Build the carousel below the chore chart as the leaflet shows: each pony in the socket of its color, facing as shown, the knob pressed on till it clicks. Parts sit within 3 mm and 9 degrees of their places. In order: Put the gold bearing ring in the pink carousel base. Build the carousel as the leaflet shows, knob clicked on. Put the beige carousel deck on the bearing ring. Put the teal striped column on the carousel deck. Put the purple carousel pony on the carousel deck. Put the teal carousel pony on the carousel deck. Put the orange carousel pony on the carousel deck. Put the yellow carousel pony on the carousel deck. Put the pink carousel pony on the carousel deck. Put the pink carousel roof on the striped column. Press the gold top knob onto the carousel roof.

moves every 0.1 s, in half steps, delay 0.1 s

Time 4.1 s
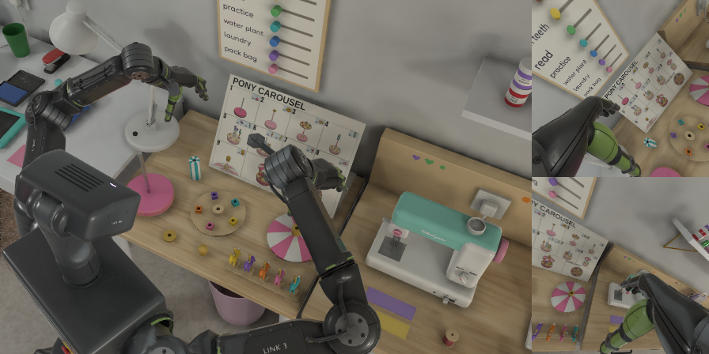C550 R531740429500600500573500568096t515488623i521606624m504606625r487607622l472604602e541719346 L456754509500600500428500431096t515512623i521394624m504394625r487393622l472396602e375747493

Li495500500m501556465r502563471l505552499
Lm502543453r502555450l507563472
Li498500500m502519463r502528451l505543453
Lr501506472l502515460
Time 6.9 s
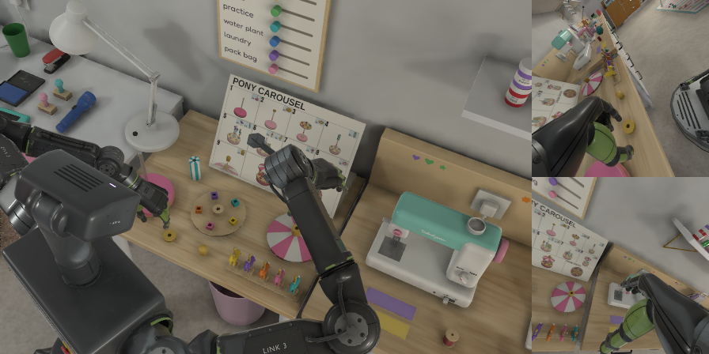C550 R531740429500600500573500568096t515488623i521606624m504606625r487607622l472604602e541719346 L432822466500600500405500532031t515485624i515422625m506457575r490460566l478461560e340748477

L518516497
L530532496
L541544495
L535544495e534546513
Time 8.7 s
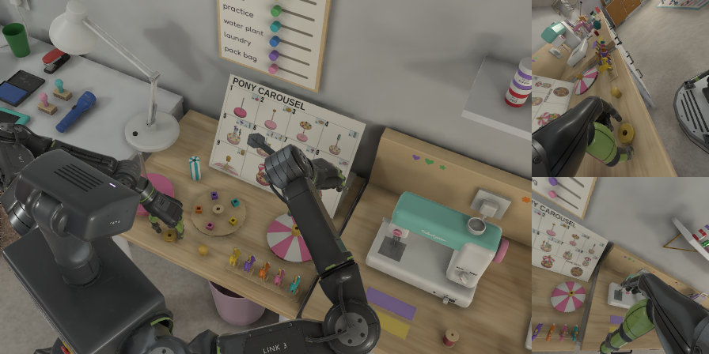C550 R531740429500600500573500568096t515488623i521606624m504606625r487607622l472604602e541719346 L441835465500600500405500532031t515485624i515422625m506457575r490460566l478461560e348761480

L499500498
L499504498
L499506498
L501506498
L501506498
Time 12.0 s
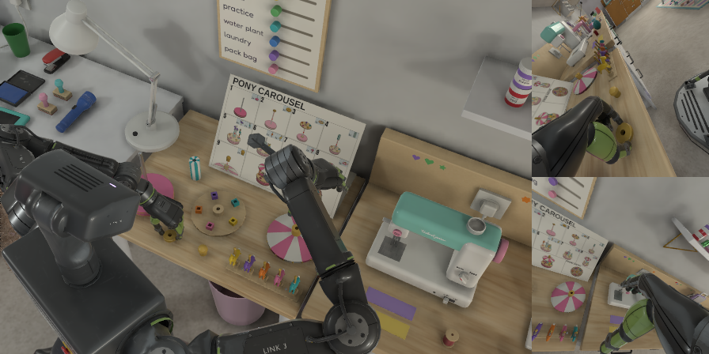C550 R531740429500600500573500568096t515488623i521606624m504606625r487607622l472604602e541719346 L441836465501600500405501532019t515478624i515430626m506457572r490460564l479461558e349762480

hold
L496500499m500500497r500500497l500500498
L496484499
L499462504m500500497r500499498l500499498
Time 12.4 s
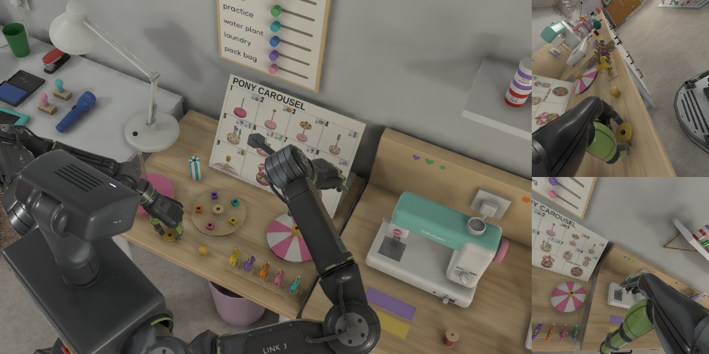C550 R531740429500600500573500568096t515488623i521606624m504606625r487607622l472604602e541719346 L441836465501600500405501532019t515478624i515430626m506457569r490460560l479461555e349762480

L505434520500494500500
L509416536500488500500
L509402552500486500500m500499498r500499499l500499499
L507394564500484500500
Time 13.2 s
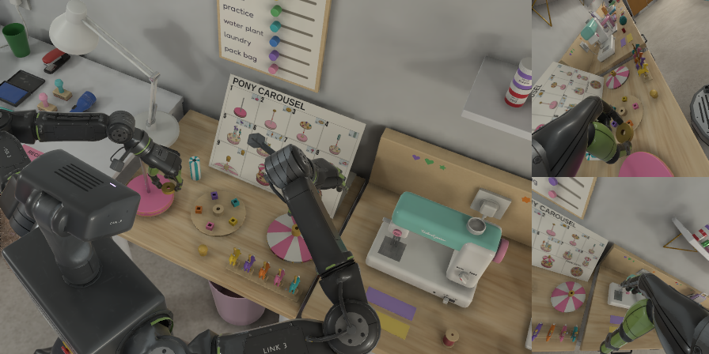C550 R531740429500600500573500568096t515488623i521606624m504606625r487607622l472604602e541719346 L441802486500600500401500515020t515478624i515431626m506456564r490459558l478459552e344749480

L450422567500482500500
L441428550500484500500
L445448526500488500500
L458470509502492501500
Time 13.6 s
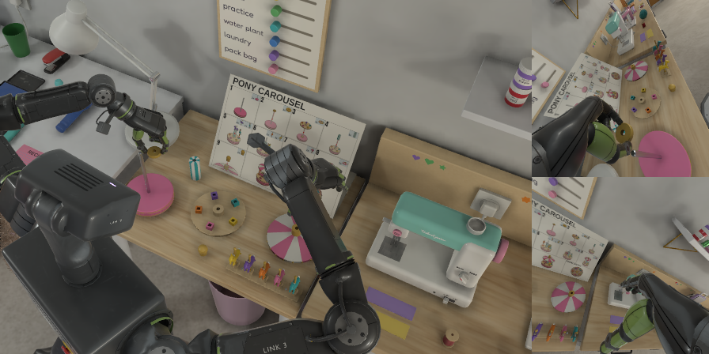C550 R531740429500600500573500568096t515488623i521606624m504606625r487607622l472604602e541719346 L431784501500600499400500501020t515478624i514431625m506456564r490458557l478459552e338740475

L479486500
hold
L501498498
hold
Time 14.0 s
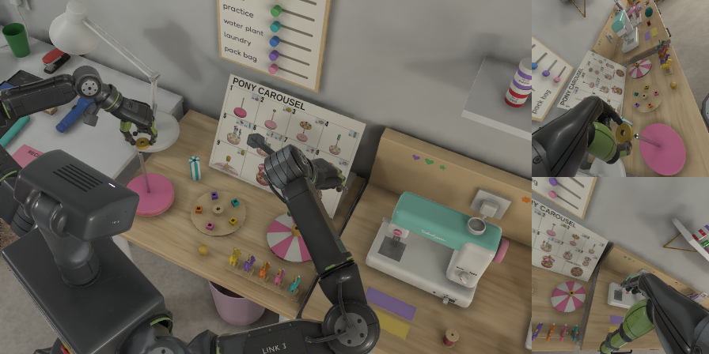C550 R531740429500600500573500568096t515488623i521606624m504606625r487607622l472604602e541719345 L425780502500600500400500498020t515478624i514431625m506456564r490458557l478459552e334735471

L499498496
L493502488
L489508480
L491512481
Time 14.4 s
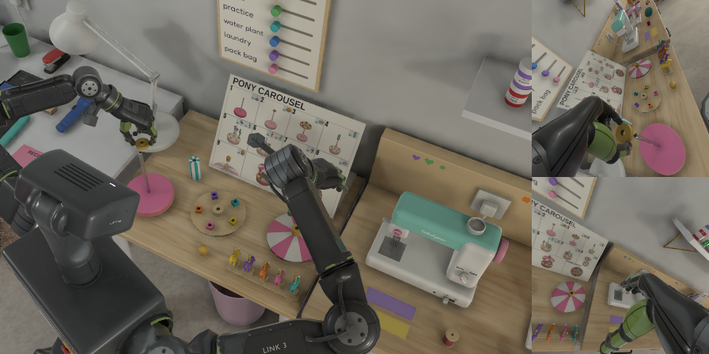C550 R531740429500600500573500568096t515488623i521606624m504606625r487607622l472604602e541719346 L424781501500600500400500498020t515478624i514431625m506456564r490458557l478459552e333733470

L493514488
L496510493
hold
hold
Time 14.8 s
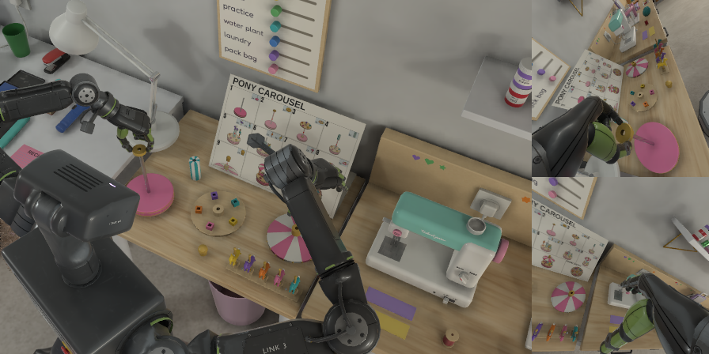C550 R531740429500600500573500568096t515488623i521606624m504606625r487607622l472604602e541719346 L423784499500600500400500498020t515478624i514431625m506456564r490458557l478459552e332732468

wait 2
L503498497
L503500497
L502504499
L501506498
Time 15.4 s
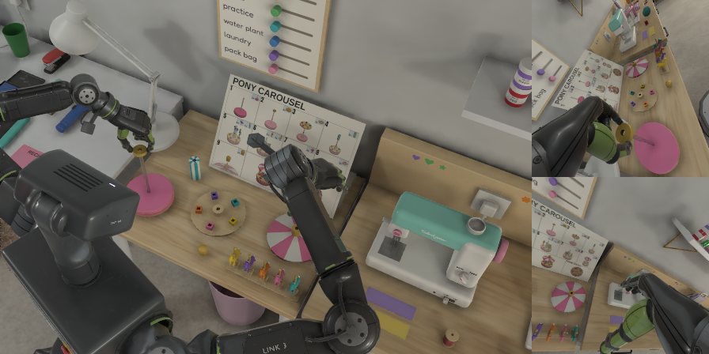C550 R531740429500600500573500568096t515488623i521606624m504606625r487607622l472604602e541719346 L423784499500600500400500498020t515478624i514431625m506456564r490458557l478459552e332732469

L499508496
L499508496
L501508498
L501504498
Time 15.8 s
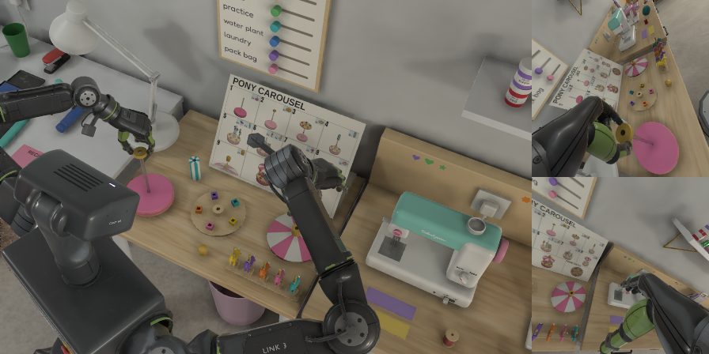C550 R531740429500600500573500568096t515488623i521606624m504606625r487607622l472604602e541719346 L423786499500600500400500498020t515478624i514431625m506456564r490458557l478459552e332732469

hold
hold
L501500498494500500500
L500502500485500500500
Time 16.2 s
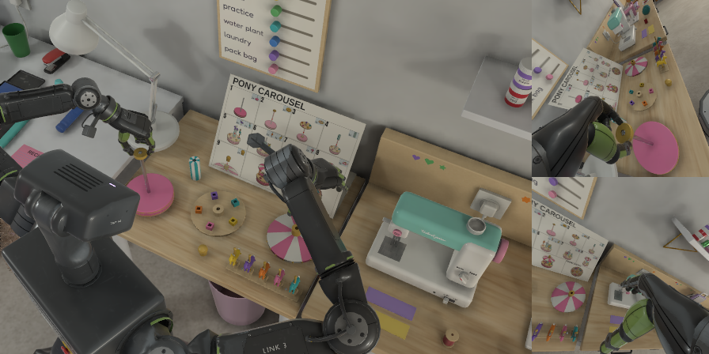C550 R531740429500600500573500568096t515488623i521606624m504606625r487607622l472604602e541719346 L423787499500600500400500498020t515478624i514431625m506456564r490458557l478459552e332732469

L499506502475500499500
L501508504469500500500
L501510504465500499500
L501514504465500499500
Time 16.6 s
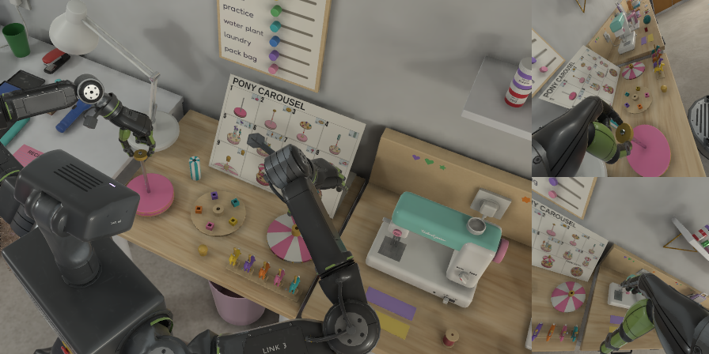C550 R531740429500600500573500568096t515488623i521606624m504606625r487607622l472604602e541719346 L423789499500599483400500498020t515478624i514431625m506456564r490458557l478459552e335736472

L499532502475500499500
L501552498487500501500
L501566498496500501500
L501572496
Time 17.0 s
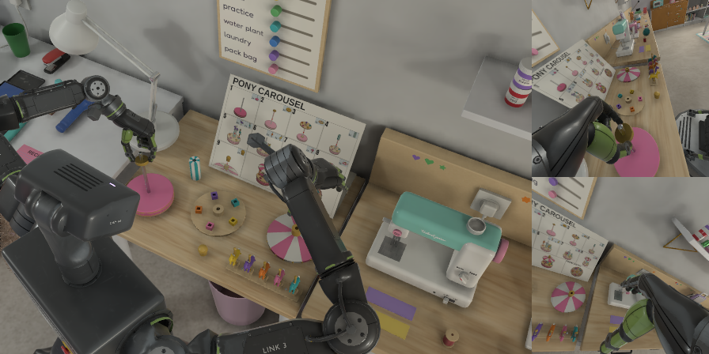C550 R531740429500600500573500568096t515488623i521606624m504606625r487607622l472604602e541719346 L423796500501593464400500498020t515478624i514431625m506456564r490458557l478459552e339742476

L499574496
L499572498
L501572498
L501570496
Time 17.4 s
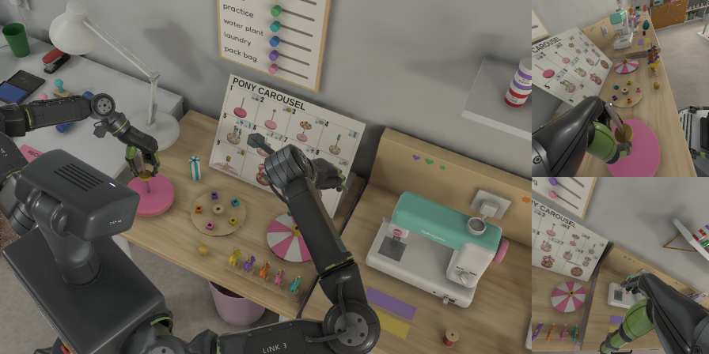C550 R531740429500600500573500568096t515488623i521606624m504606625r487607622l472604602e541719345 L423815500501593464400500498020t515478624i514431625m506456564r490458557l478459552e342748478

L499560496
L499548498
L501530498
L501516498
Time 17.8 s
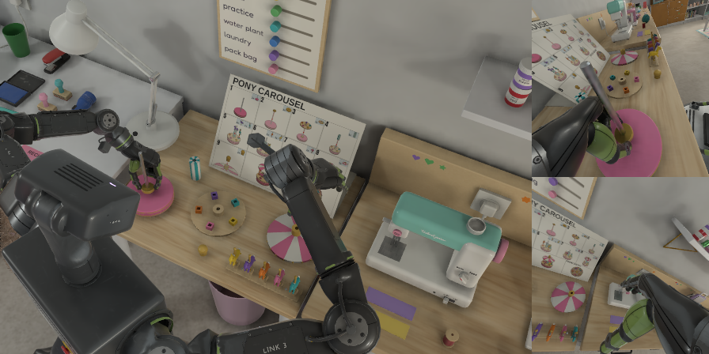C550 R531740429500600500573500568096t515488623i521606624m504606625r487607622l472604602e541719345 L423826500501593464400500498020t515478624i514431625m506456564r490458557l478459552e344752479

L501504498
hold
hold
Lt500494499i501505499
Lt500498500i500502500
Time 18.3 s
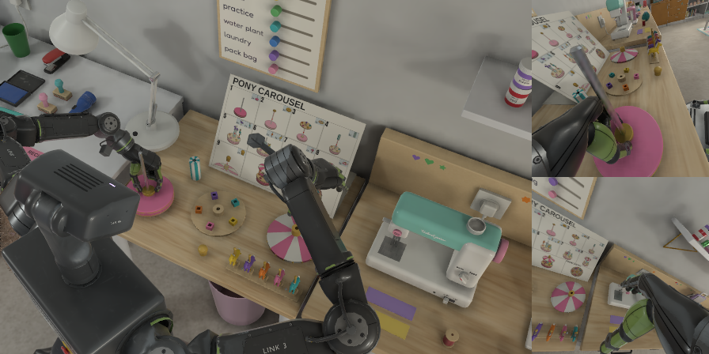C550 R531740429500600500573500568096t515488623i521606624m504606625r487607622l472604602e541719346 L423829500501593464400500498020t516478624i515431625m506456564r490458557l478459552e344753479

Lt500501500i500499500
Lt500503500i500497500
Lt500505500i500495500
Lt499509500i500490500m500501504r500501504l500501503
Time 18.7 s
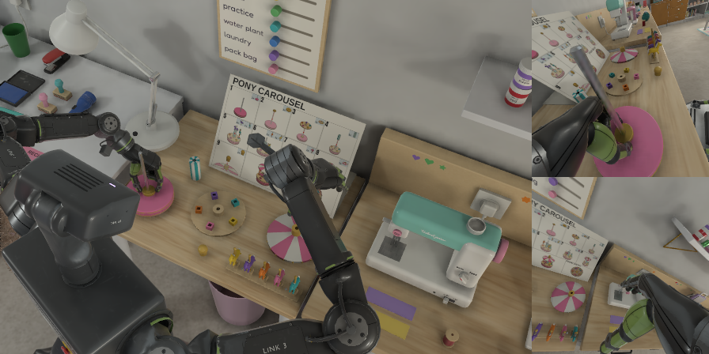C550 R531740429500600500573500568096t515488623i521606624m504606625r487607622l472604602e541719346 L423829500501593464400500498022t516480624i515430625m506456564r490458557l478459552e344753479

Lt499509500i500489500m500500506l500501504
Lt499509500i501490500m500500506l500501503
Li501494500m500500506r500500502l500500502
Li500498500r500500502l501500502
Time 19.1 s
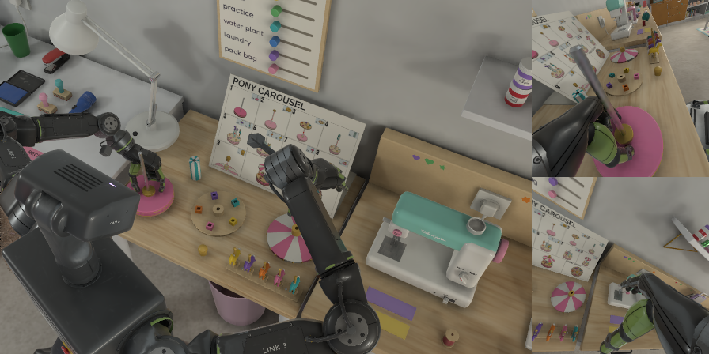C550 R531740429500600500573500568096t515488623i521606624m504606625r487607622l472604602e541719346 L423829500501593464400500498035t516487624i515418625m506456570r490459561l478460556e344753479

L498496499t498504500i499503500m500500503
L497484510i500504500r500500502l501500502
L500468523500498500500r500500502l500500502
L509454527500494500500t500496500r500500502
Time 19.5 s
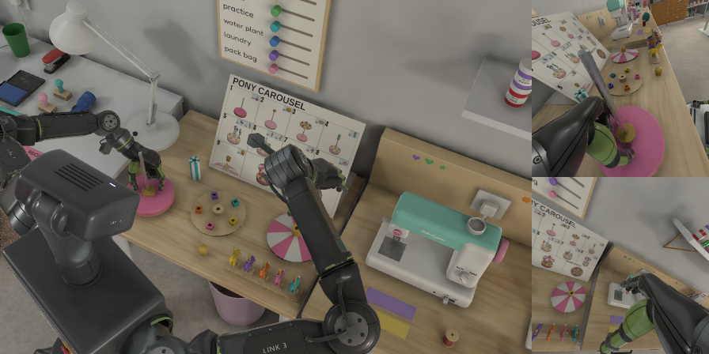C550 R531740429500600500573500568096t515488623i521606624m504606625r487607622l472604602e541719346 L423827501501593464400500498037t514491624i515420625m506456574r490459564l479460558e344753479

L523444529500488500500t501495500i500501500
L549430524500474500500t501495500r500501501
L575422512500462500500r500501501
L583434485502456501500
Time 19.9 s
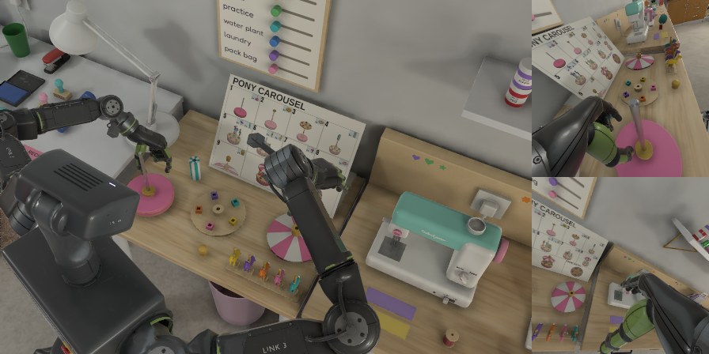C550 R531740429500600500573500568096t515488623i521606624m504606625r487607622l472604602e541719345 L431814508506593464401500483033t515486624i515421625m506456574r490460565l478460559e345752480

L580448460502454501500
L572472443500456500500
L564498433498458499500e514506508
L559518429498462499500
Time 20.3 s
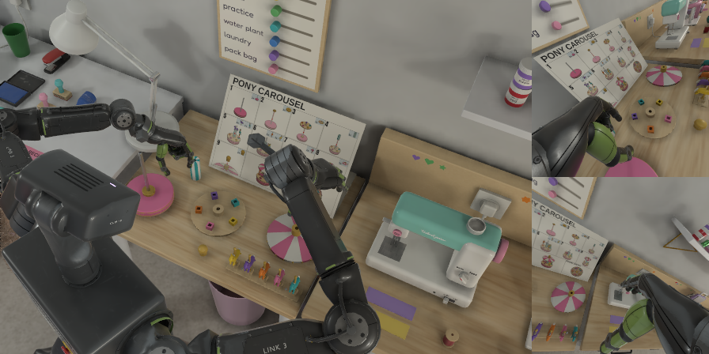C550 R531740429500600500573500568096t515488623i521606624m504606625r487607622l472604602e541719345 L448806499516594469412499452032t515486624i515421625m506456574r490460566l478460559e346751481

L561538438500460500500
L564564449500458500500e553576512
L556562463501462498500
L540546476501472498500
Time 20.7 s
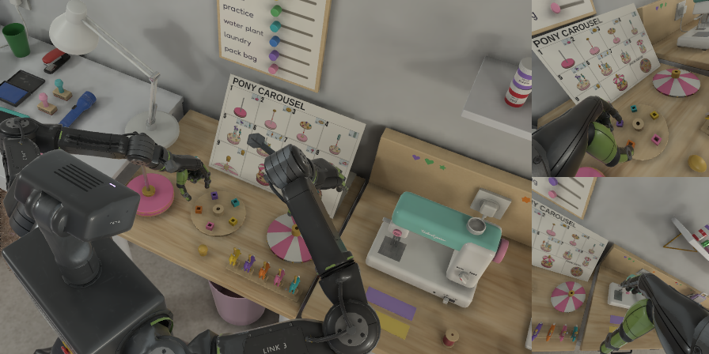C550 R531740429500600500573500568096t515488623i521606624m504606625r487607622l472604602e541719346 L462816487525593474430499429032t515486624i515421625m506456574r490460566l478460559e355761484

L522526487502482499500
L508510494
L501500498
hold
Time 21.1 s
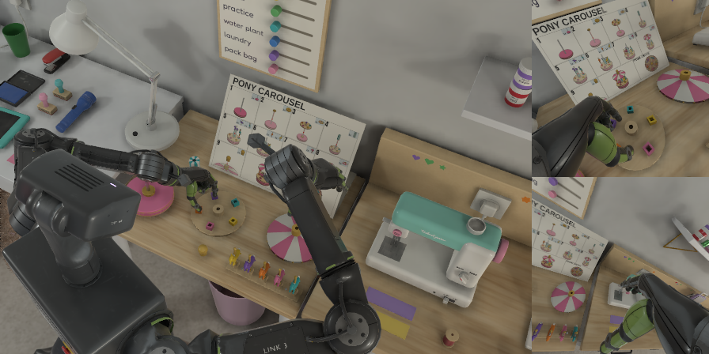C550 R531740429500600500573500568096t515488623i521606624m504606625r487607622l472604602e541719346 L467821485529593478438500422032t515486624i515421625m506456574r490460566l478460559e361770484

hold
hold
L508506500i500501500
L518514501t500495500i500505500m500500499r500500499l501500499
L528524504499502502500t500497500i500502500m500500501r500499500l501501500
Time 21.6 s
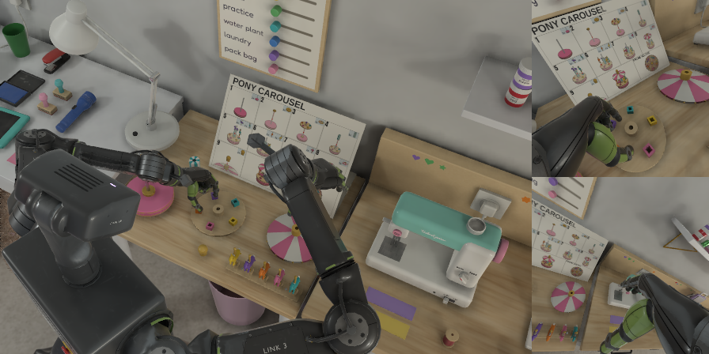C550 R531740429500600500573500568096t515488623i521606624m504606625r487607622l472604602e541719346 L468823485529593478438500422032t515485624i515422625m506456574r490460566l478460559e362771484

L532530505t500496500i500504500m500500499
L524534502t500500501i500499500m500500501r500500501
L513534499t500501500
L502528499t500501500
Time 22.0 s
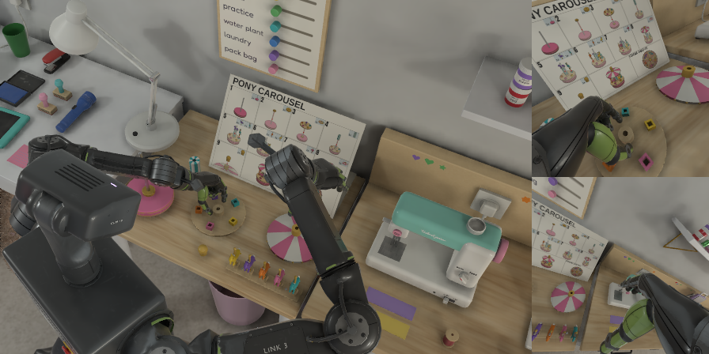C550 R531740429500600500573500568096t515488623i521606624m504606625r487607622l472604602e541719346 L474831486527593477437499422027t515482625i515424625m506456574r490460566l479461559e369777483

L499522498
L499512498
hold
hold
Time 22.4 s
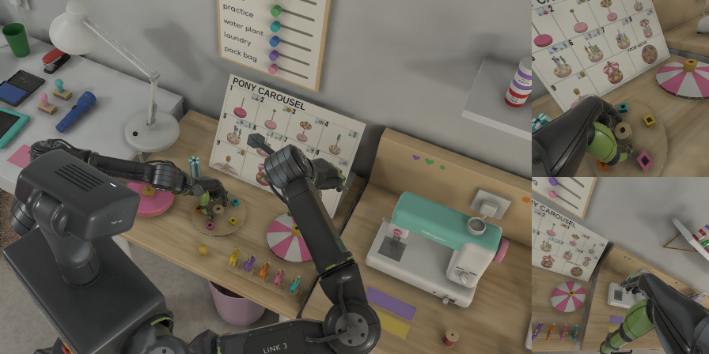C550 R531740429500600500573500568096t515488623i521606624m504606625r487607622l472604602e541719346 L474834486528593477437499422028t515483624i515424625m506456575r490460566l479461559e369778482

hold
Lt500495500i500505500
hold
Lt500495500
Lt500496500i500504500
Lt500496500i500504500
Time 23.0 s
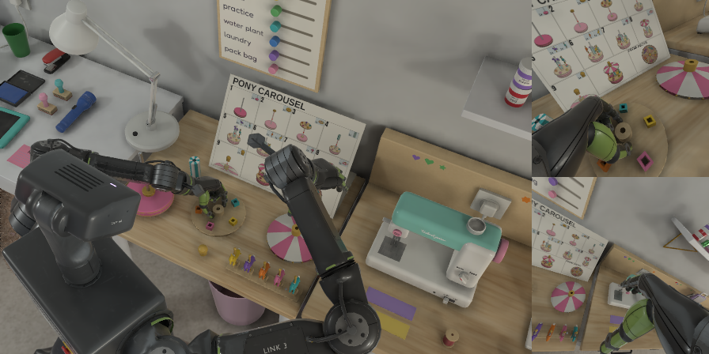C550 R531740429500600500573500568096t515488623i521606624m504606625r487607622l472604602e541719346 L474834486528593477437499422021t515478624i515428625m506456575r490460566l479461559e369778482

Lt500496500i500504500
Lt500496500i500505500
Lt500498499i500502499
Lt500494498i500506498m500500498r500500498l500499499
Lt500490497i501510497m500500497r500500497l500500497
Lt501489498l501500497
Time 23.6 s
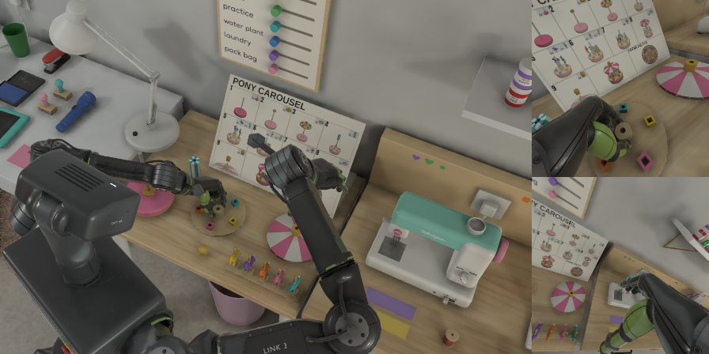C550 R531740429500600500573500568096t515488623i521606624m504606625r487607622l472604602e541719346 L474834486527593477437499422017t515475624i515431625m506456574r490460566l479461559e369778482

Li502510498m500500497r500500497l501499497
Lm500500497r500500497l501499497
Lm500500497
L501490498m500500497r500500497l500500498
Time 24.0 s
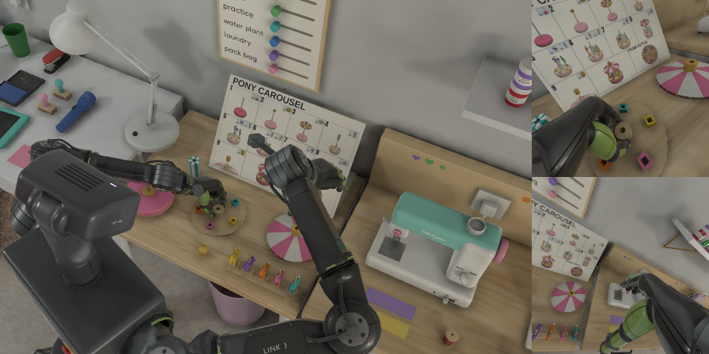C550 R531740429500600500573500568096t515488623i521606624m504606625r487607622l472604602e541719346 L474834486528593477437499422015t515474624i516432625m507456570r490460562l479460555e369778482

L501476498
L494456500m500500497r500499497l500500498
L481438503502502499500
L467422507m500500497r500499498l500499498
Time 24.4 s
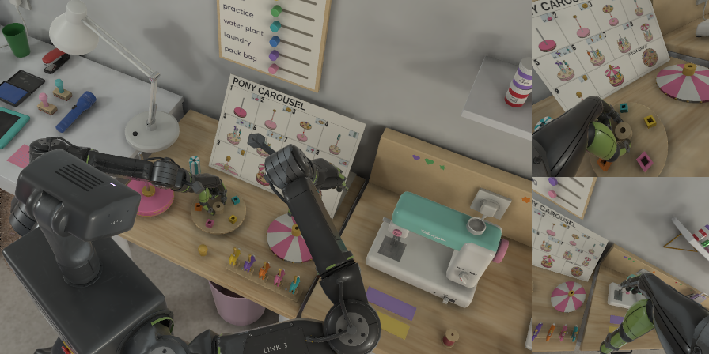C550 R531740429500600500573500568096t515488623i521606624m504606625r487607622l472604602e541719346 L473828486528593477437500422015t515474624i516432625m507456566r490460559l479460553e366774484

L458406511500504500500
L449396513499506502500m500499498r500499499
L448394515500506500500
L448394515500506500500
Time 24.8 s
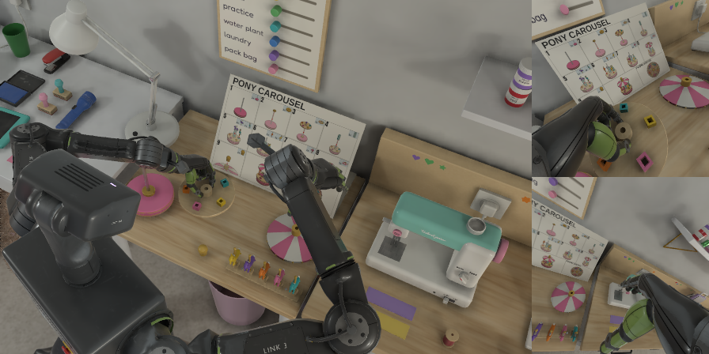C550 R531740429500600500573500568096t515488623i521606624m504606625r487607622l472604602e541719345 L464810489527594477435500424015t515474624i516432625m507456564r490459557l478459551e358764485

L446394514498506499500m500500499r499499499l500499500
L451400511498504499500
L460414510500504500500
L469434508500504500500
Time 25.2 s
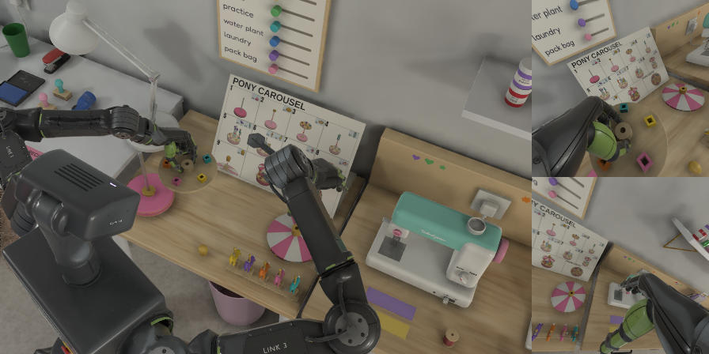C550 R531740429500600500573500568096t515488623i521606624m504606625r487607622l472604602e541719345 L453788492527593476433500426016t515474624i516432625m507455563r490458556l478458551e347750482

L478456506
L489474503
L496486499
hold
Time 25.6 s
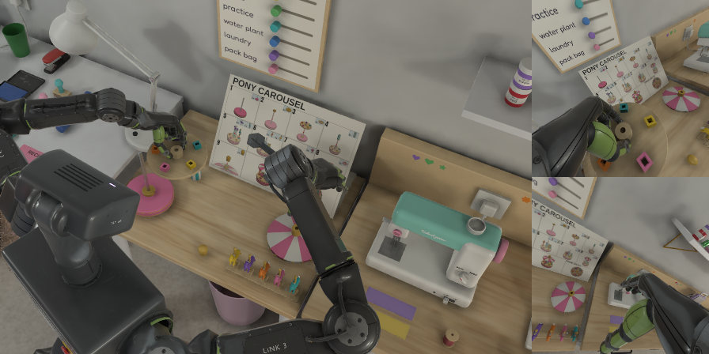C550 R531740429500600500573500568096t515488623i521606624m504606625r487607622l472604602e541719346 L448778494526593476431500427016t515474624i516432625m507455563r490458556l478458551e343745479

hold
hold
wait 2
L499498496
hold
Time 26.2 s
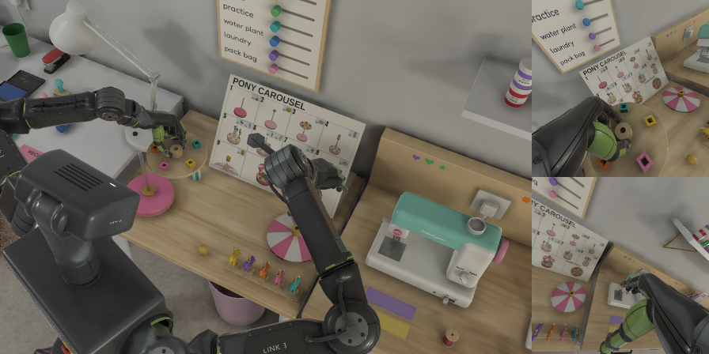C550 R531740429500600500573500568096t515488623i521606624m504606625r487607622l472604602e541719346 L448778494526593476431500427016t515474624i516432625m507455563r490458556l478458551e343745479

hold
L501498498
hold
L492498500
L476498504
L452500508
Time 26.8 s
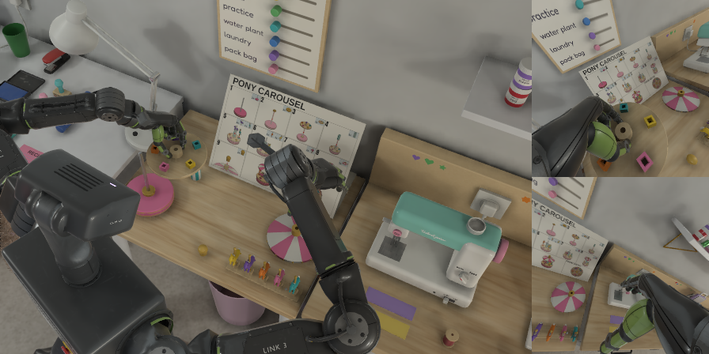C550 R531740429500600500573500568096t515488623i521606624m504606625r487607622l472604602e541719346 L447778494526593476431500427016t515474624i516432625m507455563r490458556l478458551e340743477

L430502514499500502500
L416502518e446444440
L413502522498500501500
L429504518
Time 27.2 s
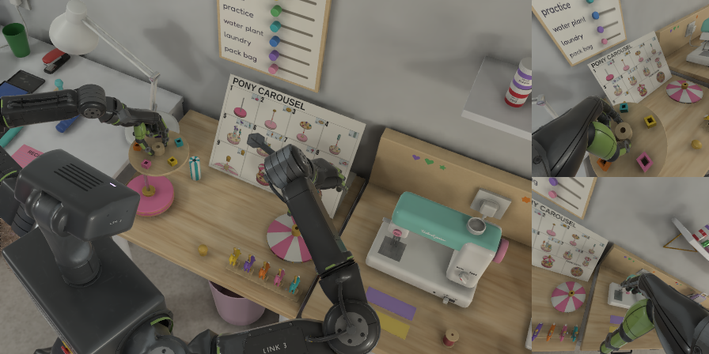C550 R531740429500600500573500568096t515488623i521606624m504606625r487607622l472604602e541719346 L433779497525594475431499427016t515474624i516432625m507455563r490458556l478458551e331733468

L456512511
L479510502
L492504498
Lt502490498r500499499
